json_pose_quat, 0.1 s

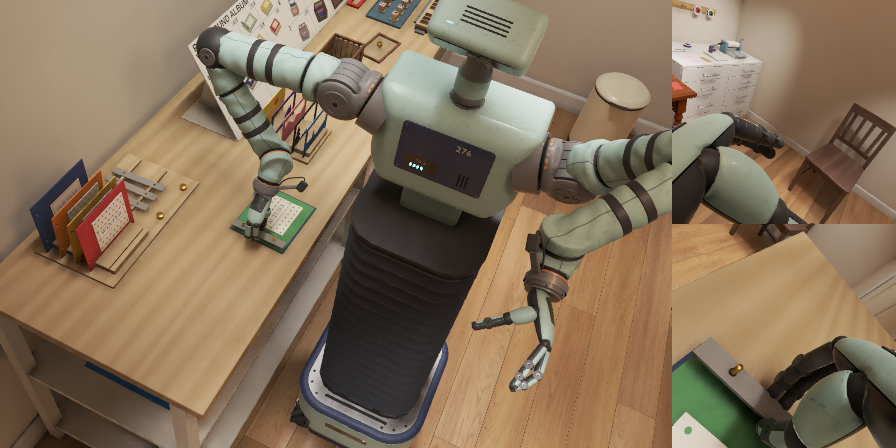R 133 -372 25, -6 0 -100, 100 -6 -6, 16, tips 12 25 104, 20 53 105, 5 53 105. L 497 206 498, 68 -58 -44, -61 -78 9, 81, tips 13 10 103, 18 -89 104, 3 -89 105. Base. Camera 1059 99 1322, -62 -18 -76, -41 90 11
{"right": {"position": [0.133, -0.372, 0.025], "rotation": [0.021, -0.729, -0.684, 0.022], "gripper": 0.016, "thumb": [0.012, 0.025, 0.104], "index": [0.020, 0.053, 0.105], "middle": [0.005, 0.053, 0.105]}, "left": {"position": [0.497, 0.206, 0.498], "rotation": [0.208, 0.810, -0.255, 0.486], "gripper": 0.081, "thumb": [0.013, 0.010, 0.103], "index": [0.018, -0.089, 0.104], "middle": [0.003, -0.089, 0.105]}, "base": [0.000, 0.000, 0.000]}

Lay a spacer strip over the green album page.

{"right": {"position": [0.132, -0.372, 0.020], "rotation": [-0.007, -0.730, -0.684, -0.002], "gripper": 0.001, "thumb": [0.012, 0.031, 0.103], "index": [0.019, 0.048, 0.103], "middle": [0.005, 0.050, 0.104]}}
